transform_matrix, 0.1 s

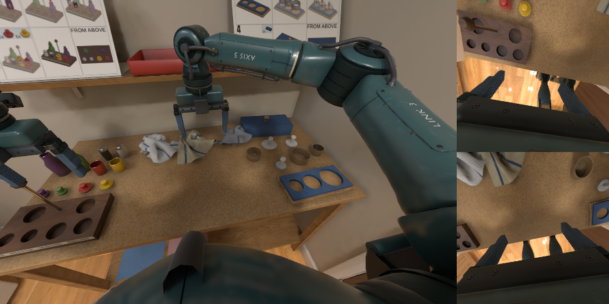R 490 -22 301, 0 0 -100, 0 -100 0, 110. L 388 319 302, 0 0 -100, 0 -100 0, 110. Base. Head -12 43. Camera 111 -17 561, 72 -15 -68, -20 -98 0
right matrix: 1.000 0.000 0.000 0.490 0.000 -1.000 0.000 -0.022 0.000 0.000 -1.000 0.301; gripper: 0.110
left matrix: 1.000 0.001 -0.001 0.388 0.001 -1.000 0.000 0.319 -0.001 0.000 -1.000 0.302; gripper: 0.110
base: 0.000 0.000 0.000
head: -0.201 0.749

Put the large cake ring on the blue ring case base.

right matrix: 1.000 0.000 0.000 0.490 0.000 -1.000 0.000 -0.022 0.000 0.000 -1.000 0.281
left matrix: 1.000 0.000 0.000 0.388 0.000 -1.000 0.000 0.319 0.000 0.000 -1.000 0.282
